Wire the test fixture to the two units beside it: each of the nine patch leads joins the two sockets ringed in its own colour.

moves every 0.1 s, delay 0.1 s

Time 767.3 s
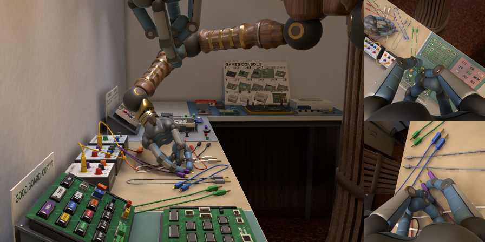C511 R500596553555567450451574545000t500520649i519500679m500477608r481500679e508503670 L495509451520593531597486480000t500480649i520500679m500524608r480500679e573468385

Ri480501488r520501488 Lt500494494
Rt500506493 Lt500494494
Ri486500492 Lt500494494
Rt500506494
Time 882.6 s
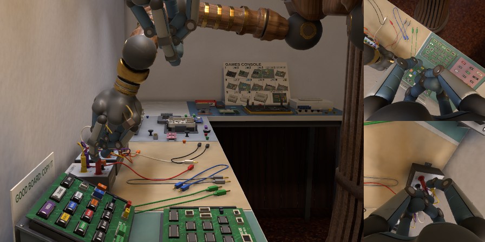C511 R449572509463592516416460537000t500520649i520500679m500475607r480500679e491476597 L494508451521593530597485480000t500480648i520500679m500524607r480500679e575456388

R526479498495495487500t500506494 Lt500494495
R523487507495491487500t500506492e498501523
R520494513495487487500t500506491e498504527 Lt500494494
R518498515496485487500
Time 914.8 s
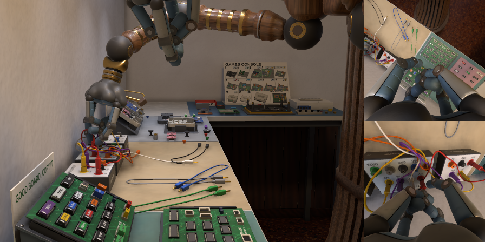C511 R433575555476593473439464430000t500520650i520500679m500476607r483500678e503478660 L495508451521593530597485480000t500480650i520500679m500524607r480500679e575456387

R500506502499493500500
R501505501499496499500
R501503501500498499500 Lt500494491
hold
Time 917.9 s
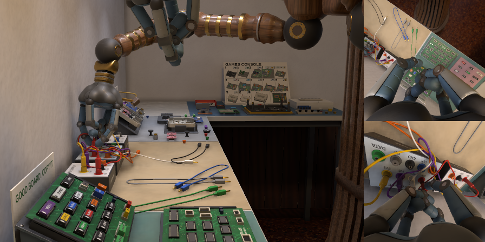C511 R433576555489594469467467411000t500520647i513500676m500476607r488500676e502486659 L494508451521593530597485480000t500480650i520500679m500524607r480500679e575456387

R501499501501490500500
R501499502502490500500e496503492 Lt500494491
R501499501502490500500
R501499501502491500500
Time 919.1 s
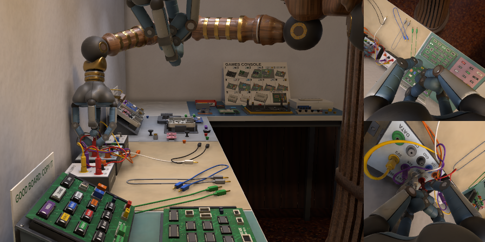C511 R433576555502596473507473404000t500521647i513501676m500476607r488500676e499489653 L495508451521593530597485480000t500480651i520500679m500524608r480500679e575456387

R501499501502490500500
R501499501502491501500 Lt500494491
R501500501502492501500
R501499501502493500500 Lt500494494
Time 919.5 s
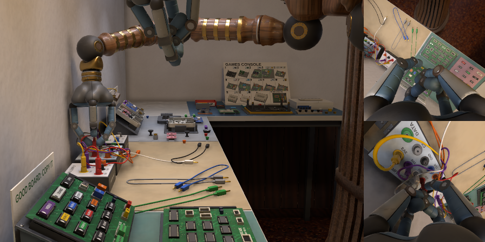C511 R433576555505597476521476405000t500521648i513501676m500476606r488500676e498490650 L494508451521593530597485480000t500480648i520500679m500524607r480500679e575456388

R501499501501495500500
R501500501 Lt500494495
hold
Lt500494494
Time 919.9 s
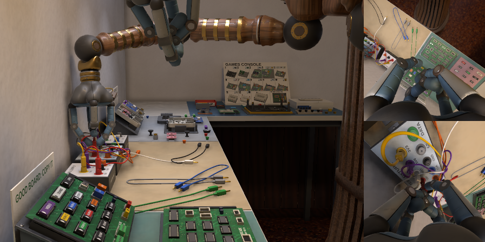C511 R433576555507597478528477407000t500520647i513501676m500476607r488501676e497490648 L494508451521593530597485480000t500480651i520500679m500524607r480500679e575456388

hold
Lt500494491
Ri504500499r497500499
Ri510500500r490500500
Rt500505495 Lt500494493
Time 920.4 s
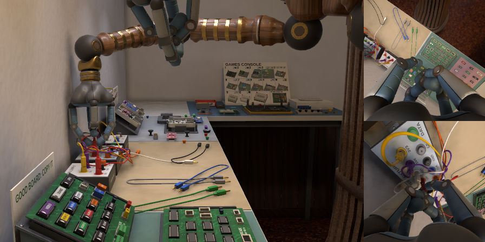C511 R433576555507597478528477407000t500521648i516501675m500476606r485501675e497490648 L494508451521593530597485480000t500480648i520500679m500524607r480500679e575456388

Ri510500500r490500500
Rt500505496i503500502r495500502 Lt500494494
Ri499499502r500499502 Lt500494494
Rt500506493i496499502r505499502 Lt500494495
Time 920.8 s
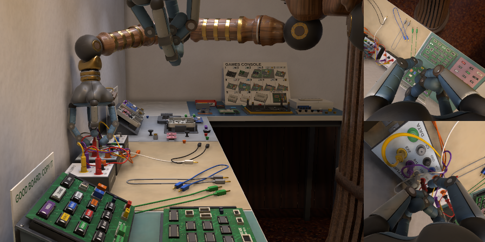C511 R433576556507597478528477407000t500520648i524501677m500476607r477501677e497490648 L495508451521593530597485480000t500480650i520500679m500524607r480500679e575456388

Rt500506492r509498500
Rr503499501
Rr499500501 Lt500494491
Ri499500501
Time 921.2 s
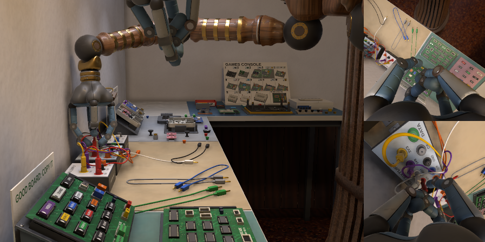C511 R433576556507597478528477407000t500521647i520500678m500476606r482499678e497490648 L494508451521593530597485480000t500480650i520500679m500524608r480500679e575456388

Rt500505495 Lt500494491
hold
R501499500t500505495 Lt500494494
R501494501499503500500t500505496e499497498
R501490501497506500500e500496502 Lt500494495
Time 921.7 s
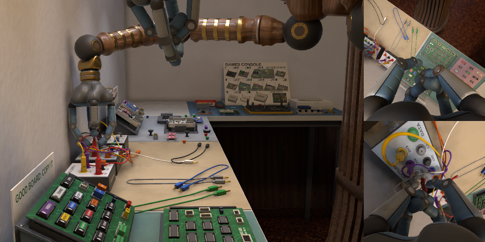C511 R433575555507597478526477406000t500520649i520500679m500475606r480500679e497489648 L494509451521593530597485480000t500480649i520500679m500524607r480500679e575456388

R502491501496507499500
R502494501497506499500t500506492 Lt500494494
R501497501498504500500t500506491
R501499500499501500500 Lt500494491
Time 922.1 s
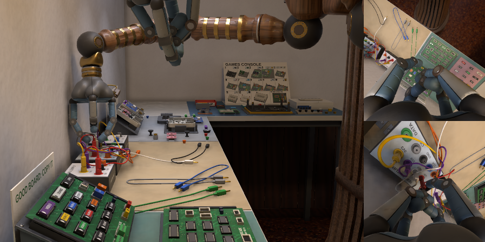C511 R433573555505596473518473406000t500520648i520500679m500476607r480500679e498488652 L495508451521593530597485480000t500480650i520500679m500524608r480500679e575456387

R501500501
R501499501t500506494
Ri490500499r510500499 Lt500494493
Rt500506495i480500488r520500488
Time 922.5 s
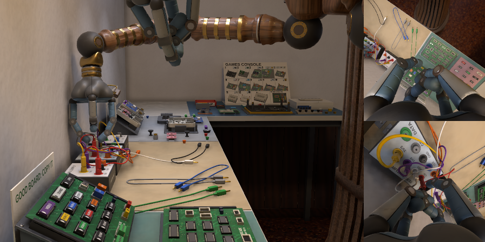C511 R433573555505596473518472406000t500520649i519500679m500476606r481500679e498489652 L494508451521593530597485480000t500480648i520500679m500524607r480500679e575456387

Rt500505495i480500488r520500488 Lt500494494
Ri480500487r519500487 Lt500494494
Ri481500487r519501487 Lt500494495
Rt500506492i481500487r519501487
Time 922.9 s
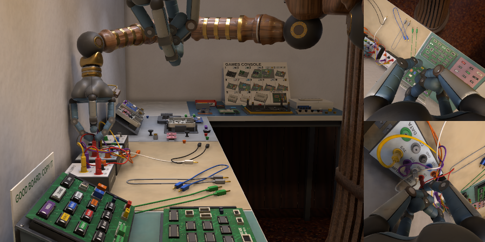C511 R433573555505596473518472406000t500520649i510500675m500476607r489500675e498489652 L494508451521593530597485480000t500480650i520500679m500524607r480500679e575456387

Rt500506491
Rr519500486 Lt500494491
Rt500506493
Lt500494491
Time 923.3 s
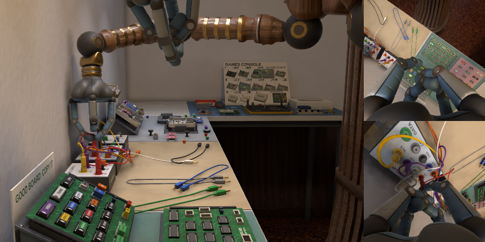C511 R433573555505596473518472406000t500520647i510500675m500476607r489500675e498489652 L495508451521593530597485480000t500480649i520500679m500524608r480500679e575456387

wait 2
Lt500494494
Lt500494495
Lt500494495
R501501501
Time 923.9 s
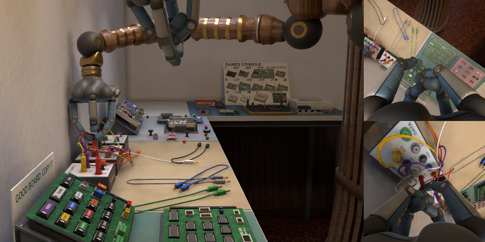C511 R433573555506596473518472406000t500520648i510500675m500476607r489500675e498489652 L494508451521593530597485480000t500480650i520500679m500524607r480500679e575456387

R501506502
R501512502 Lt500494491
R501516502
R501520503
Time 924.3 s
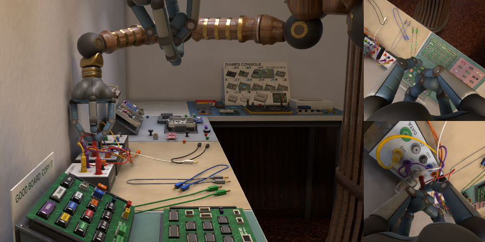C511 R433574555505596473518472406000t500520648i510502674m500476607r489502674e498491652 L495508451521593530597485480000t500480649i520500679m500524608r480500679e575456387

R501520502t500506494e498510496 Lt500494493
R501524502e498510495
R501527502t500505495 Lt500494494
R501528501 Lt500494494
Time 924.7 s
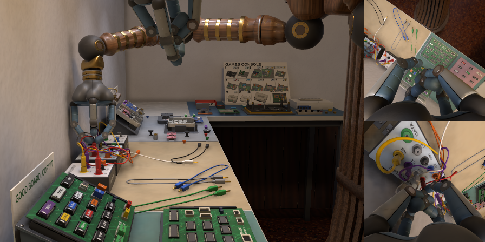C511 R433575556504596472519472406000t500520650i510506672m500476606r489506672e498491652 L495508451521593530597485480000t500480649i520500679m500524607r480500679e574456388

Lt500494495
R502525499
R502516498
R502507498 Lt500494491
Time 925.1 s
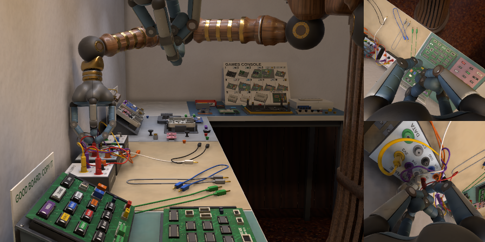C511 R432576556505596472519471406000t500520649i510507672m500476607r490507672e498492652 L495508451521593530597485480000t500480650i520500679m500524608r480500679e574457388

R503501498 L500499501
R503498499t500506492 Lt500494491
R502499500t500506493
Rt500506494i481499488r519500487 Lt500494494
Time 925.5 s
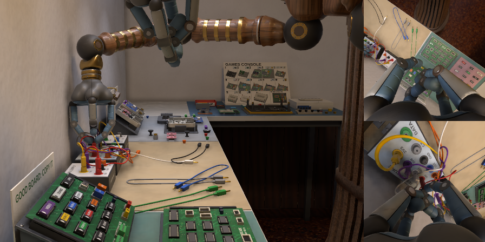C511 R433575555506596473518472406000t500520649i510502674m500476607r490501673e498491652 L494509451521593530597484480000t500480648i520500679m500524607r480500679e574457388

hold
Rr520500486 Lt500494495
Ri510500501r490500501
Rt500506491 Lt500494494
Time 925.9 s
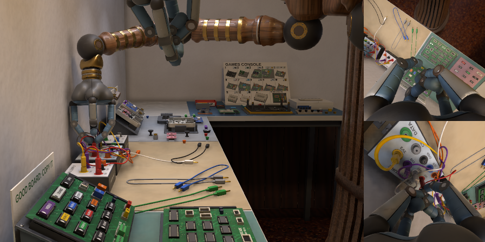C511 R433575555506596473518472406000t500520650i510502674m500476607r489501674e498491652 L495508451521593530597485480000t500480650i520500679m500524607r480500679e575456387

Ri510499500r490499500
Ri511499502r489499502 Lt500494491
Ri505499503r496499503
Ri502499503r498499504
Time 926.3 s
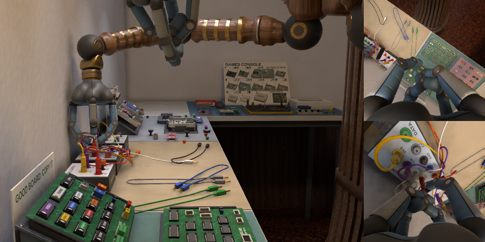C511 R433575555506596473518472406000t500520648i521501675m500476607r480501674e498491652 L495508451521593530597485480000t500480649i520500679m500524608r480500679e575456387

Rt500506494i499500502r503499502 Lt500494493
Rt500506495r506499502
Ri498500501r502500501 Lt500494494
Rt500506494 Lt500494494
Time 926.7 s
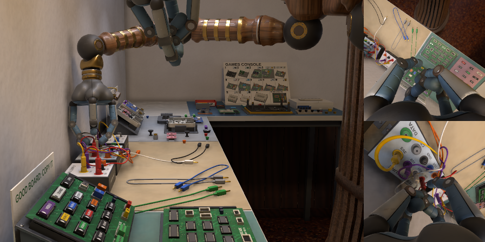C511 R433575555505596473518473406000t500520650i522501677m500476606r481500678e498491652 L494509451521593530597485480000t500480649i520500679m500524607r480500679e575456387

Lt500494495
Rt500506492r499500501
Rt500506491i499499501
R502497501e499496497 Lt500494491
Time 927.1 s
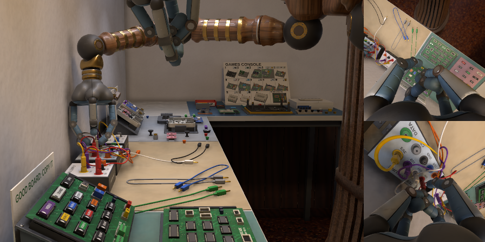C511 R433575555505596473518473406000t500520650i520501678m500476607r480500678e498491652 L495508451521593530597485480000t500480651i520500679m500524608r480500679e575456387

R503488502t500506493
R506478503 Lt500494491
R512470506
R518466511501501500500t500505495e509480515 Lt500494494
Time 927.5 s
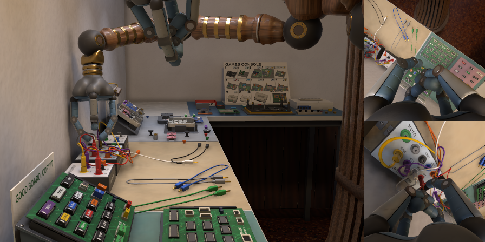C511 R435569556505596473518473406000t500520649i520500679m500476606r478499680e500485654 L494509451521593530597485480000t500480648i520500679m500524607r480500679e575456387

R527470519503501501500e512473519
R534482525506502501500e514475521 Lt500494495
R536494529509503501500e513478517
R536504531512504501500t500506492e512477512 Lt500494494
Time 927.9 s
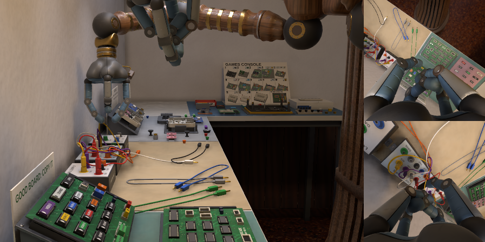C511 R445558563503597478517478404000t500520650i520500679m500476607r480500679e505475662 L495508451521593530597485480000t500480650i520500679m500524607r480500679e575456387

R536509530513505501500t500506491e510478507
R536510530514505500500e508478503 Lt500494491
R536511530514505500500t500506493
R535513530514506500500
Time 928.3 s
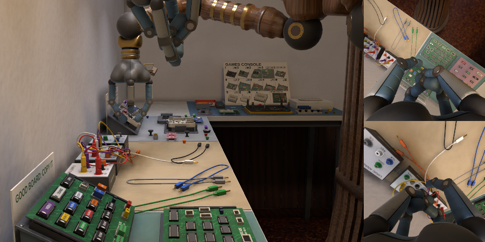C511 R462562578500600499509499400000t500520647i520500679m500476607r480500679e512462668 L494508451521593530597485480000t500480649i520500679m500524608r480500679e575456387

R535514531514505500500 Lt500494493
R535513531515505500500t500506495e499504501
R535513530515505500500t500505495 Lt500494494
R534514529514505499500 Lt500494494
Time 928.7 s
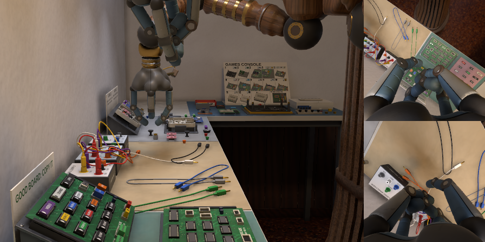C511 R478568592499598520500520402000t500520650i520500679m500476606r480500679e513460669 L495509451521593530597485480000t500480649i520500679m500524607r480500679e575456387

R535513529514506499500t500506494 Lt500494495
R535513530515506499500t500506492
R534514530515505498500t500506491e493517500
R534515530514505498500e492523499 Lt500493491
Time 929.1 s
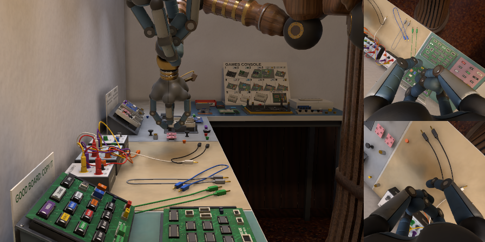C511 R493573606503591541493541409000t500520649i520500679m500476607r480500679e512462668 L495509451521593530597485480000t500480650i520500679m500524608r480500679e575456387

R534517530514505498500t500506493
R533517529514505498500 Lt500494491
R531520527513505498500
R527522523511504498500t500505495 Lt500494493
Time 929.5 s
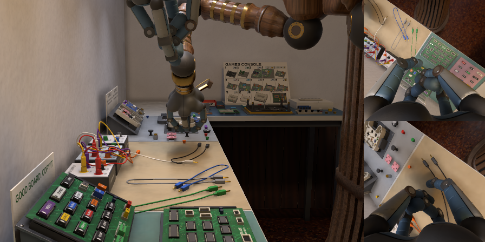C511 R508581619509581558487558420000t500520648i520500679m500476607r480500679e509469666 L494509451521593530597485480000t500480648i520500679m500524607r480500679e575456387

R519522516508503498500 Lt500494494
R512519510505502499500t500506495e492516492 Lt500494495
R506512505t500506494
R502505501t500506492 Lt500494494
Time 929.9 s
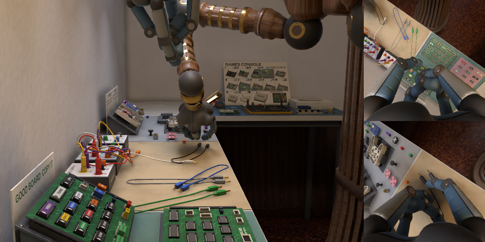C511 R515589626512574566486567427000t500520650i520500679m500476607r480500679e506475663 L494509451521593530597485480000t500480650i520500679m500524607r480500679e575456387

Rt500506491
Lt500494491
hold
Lt500494491
R501500504501499500500t500506495
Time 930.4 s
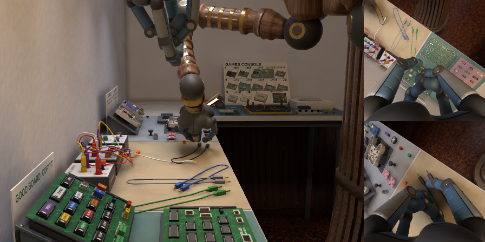C511 R515590625512574566486567427000t500520648i520500679m500476607r480500679e505476663 L495509451521593530597485480000t500480648i520500679m500524607r480500679e575456387

R502501512502497499500
R504503519504495499500t500505495 Lt500494494
R505504524505493499500 Lt500494495
R505506525505492499500 Lt500494495
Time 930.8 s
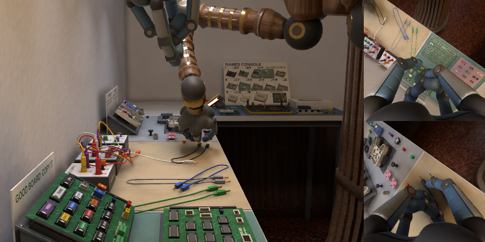C511 R516591631510571570491570429000t500520650i520500679m500476607r480500679e506476664 L494509451521593530597485480000t500480649i520500679m500524607r480500679e575456387

R504508522504493500500t500506492
R503509514503495500500t500506492
R501508502502498500500t500506492 Lt500494491
R499507493e492508488
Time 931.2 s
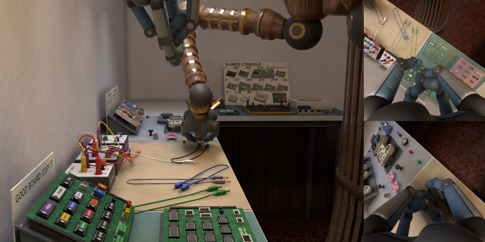C511 R517594639504567574497574433000t500520648i520500679m500476607r480500679e505479664 L495508451521593530597485480000t500480650i520500679m500524608r480500679e575456387

R498504488
R498502488t500506494 Lt500494493
R500501494t500506495
Ri500502500 Lt500494494
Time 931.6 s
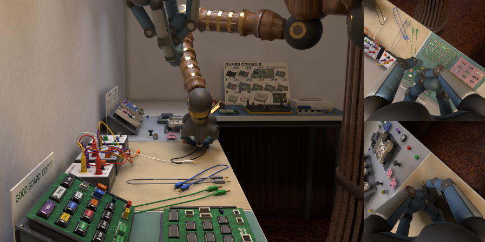C511 R516596634504567574497574433000t500520649i520499679m500476606r480499679e503481660 L494509451521593530597485480000t500480648i520500679m500524607r480500679e575456387

Rt500505495i500503500r501502500 Lt500494494
Rt500506494i500504499r501502499 Lt500494495
Rt500506492i501504499r501503499
Rt500506491i501504499r501503499
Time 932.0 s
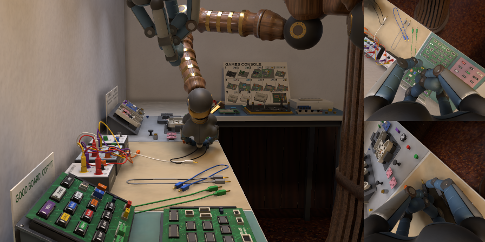C511 R516596634504567574497574433000t500520650i519500679m500476607r480500679e503481660 L495509451521593530597485480000t500480650i520500679m500524608r480500679e575456387

Ri502504500 Lt500494491
Ri502503501
Rt500506494i502502503r499502501 Lt500494491
Ri490500499r512500497
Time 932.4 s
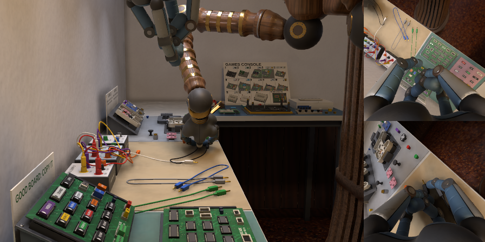C511 R516596634504567574497574433000t500520648i520501678m500476607r481501678e503481660 L494509451521593530597485480000t500480648i520500679m500524607r480500679e575456387

Rt500506495i483500491r519500490 Lt500494494
Rt500505495
Ri487501492r512500491 Lt500494495
Ri488501493
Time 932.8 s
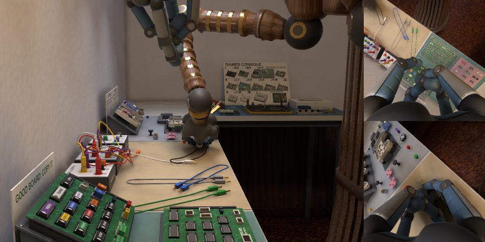C511 R516596634504567574497574433000t500520650i515500677m500476607r488500676e503481660 L494509451521593530597485480000t500480650i520500679m500524607r480500679e575456387

Rt500506492 Lt500494494
Rt500506491
Lt500494491
hold
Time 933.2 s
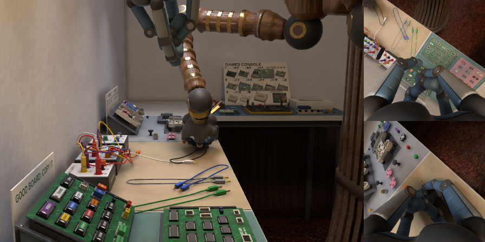C511 R516596634504567574497574433000t500520647i515500677m500476607r488501675e503481660 L495509451521593530597485480000t500480650i520500679m500524608r480500679e575456387

Rt500506494r511500494
Lt500494493
hold
Lt500494494
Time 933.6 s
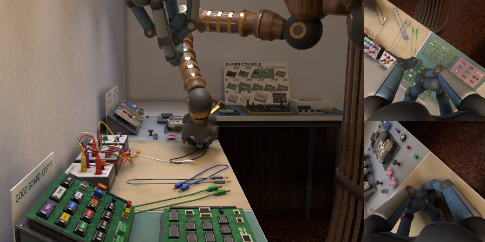C511 R516596634504567574497574433000t500520648i515500677m500476606r488501675e503481660 L495509451521593530597485480000t500480648i520500679m500524607r480500679e575456387

R500498500499500500500 Lt500494494
R500492500496500501500 Lt500494495
R500484499492501501500
R497477495488502501500
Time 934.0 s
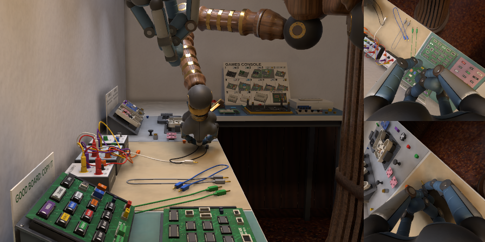C511 R515593633504571570496570429000t500520648i515500677m500476607r488501675e506476664 L494509451521593530597485480000t500480651i520500679m500524608r480500679e575456387

R495474491485503501500 Lt500494491
R492474488483504501500e530470531
R489476485482505501500e531475530 Lt500494491
R488479481482506502500e529484528
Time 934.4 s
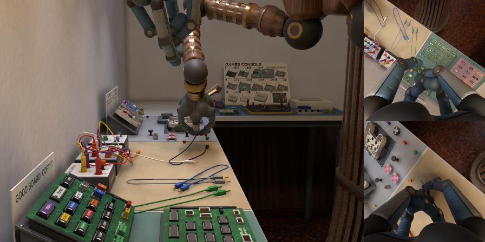C511 R512582627505586550491551414000t500520649i515500677m500476607r488501675e519463678 L495509451521593530597485480000t500480648i520500679m500524607r480500679e575456387

R487482479482506502500e526493526 Lt500494494
R486484478482506502500e524499525
R485485476482507503500e521504523 Lt500494495
R484486474482507504500e518508520
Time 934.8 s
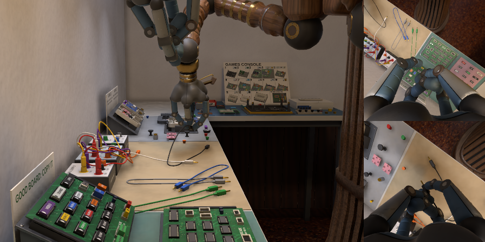C511 R505575616506597525480526405000t500520649i515500677m500476607r488502675e529461688 L494509451521593530597485480000t500480650i520500679m500524607r480500679e574456387

R483486473482507504500e515512517 Lt500494494
R483487471482508505500e512515514
R482488469483509505500 Lt500494491
R482488467483508506500
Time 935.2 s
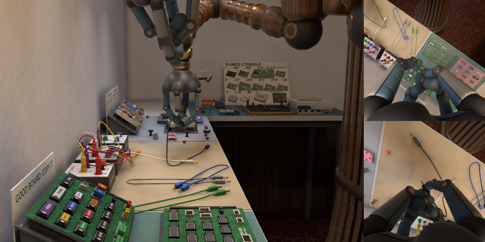C511 R497569602500600500468500405000t500520648i515500677m500476607r488502675e535466694 L495508451521593530597485480000t500480650i520500679m500524608r480500679e574456387

R481489466483508506500
R480490464484509507500e498521504 Lt500494493
R479490462484509507500e495519501
R479490460484509507500 Lt500494494
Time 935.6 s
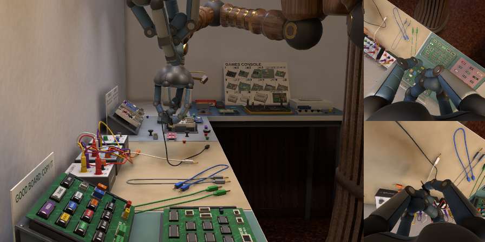C511 R489565588490597480459477412000t500520649i515500677m500476606r488502675e535472696 L494508451521593530597485480000t500480648i520500679m500524607r480500679e574456387

R478491460485510508500 Lt500494494
R478492459486510509500 Lt500494495
R478494457487509509500e481526487
R478495457488509508500e478526482
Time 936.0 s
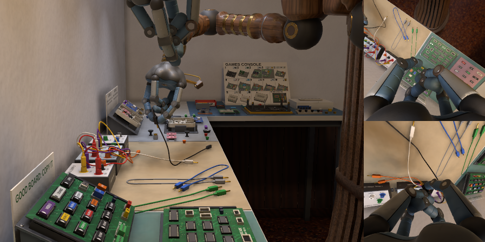C511 R476560566473588461450453427000t500520648i515500677m500476607r488502675e528484692 L494508451521593530597485480000t500480651i520500679m500524608r480500679e574456387

R477496457489509508500e476529478 Lt500494491
R476497457490509509500e475532476 Le497503500
R476497457491509508500e474533471 Lt500494491
R474499458491507507500e476532470
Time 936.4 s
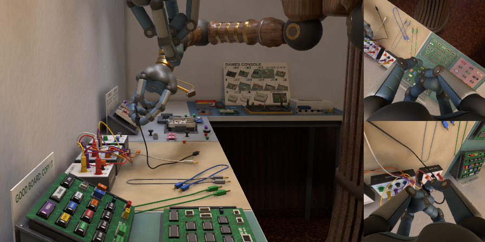C511 R464558547458578454448438442000t500520649i515500677m500476607r488502675e517496682 L494508451521593530597485480000t500480648i520500679m500524607r480500679e574457387

R473502459492506507500e477531467
R471505460494505507500e478530465 Lt500494494
R471509462495504506500e481529466 Lt500494495
R475520469496503505500e487532471 Lt500494495
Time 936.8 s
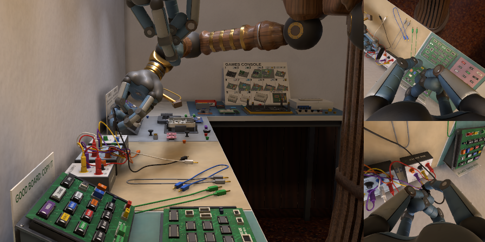C511 R451560529449570450450428452000t500520649i515500677m500476607r488502675e507507667 L494509451521593530597485480000t500480650i520500679m500524607r480500679e574457387

R482528477497502504500e493533478
R491528487498501503500e498528486
R497523496e501520493 Lt500494491
R501513500
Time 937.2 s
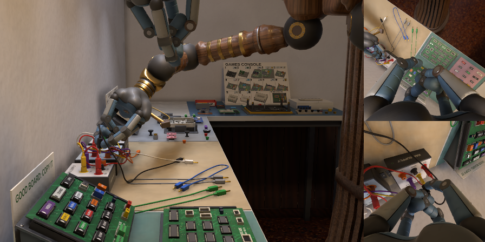C511 R445571523445566449451425455000t500520648i515500677m500476607r488502675e506518661 L494509451521593530597485480000t500480650i520500679m500524608r480500679e574457387

hold
R501501500 Lt500494493
hold
R501500501 Lt500494494
